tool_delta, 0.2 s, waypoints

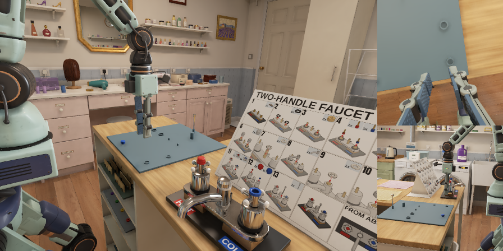R -142 242 677, 1 100 -1, 64 -1 -77, 32. Base. Camera 362, 1 31 95, 100 -3 0

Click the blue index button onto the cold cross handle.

R500447513501500500500 B500500500
